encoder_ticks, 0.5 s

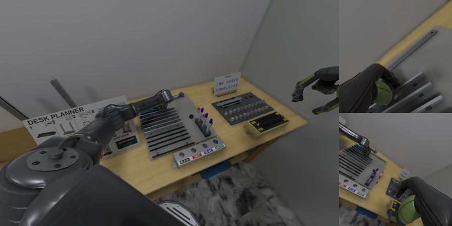R joints 87 45 -51 97 89 -90 5, 502 -175 425, 0 0 -100, 70 71 0, 36, tips 15 21 124, 24 72 125, 6 73 125, -10 40 66, -22 39 60. L joints 50 37 -56 68 22 -75 80, 602 372 43, 0 0 -100, -64 -77 1, 0, tips 15 -41 123, 24 -54 125, 6 -54 125, -10 -41 57, -21 -41 52. Torso joints 466. Base. Head 29 47. Camera 94 40 655, 60 33 -73, 49 -87 0
3041,2562,1465,3152,3057,1027,2109,36,15,21,124,24,72,125,6,73,125,-10,40,66,-22,39,60,2613,2471,1409,2818,2303,1195,2957,0,15,-41,123,24,-54,125,6,-54,125,-10,-41,57,-21,-41,52,466,0,0,2048,2381,2580

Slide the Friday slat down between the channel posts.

3041,2563,1465,3153,3058,1027,2109,36,15,22,124,24,73,125,6,72,125,-10,40,66,-21,39,60,2628,2486,1421,2858,2317,1152,2944,0,24,-88,88,17,-27,109,4,-30,108,-10,-44,56,-21,-42,51,466,0,0,2048,2382,2579
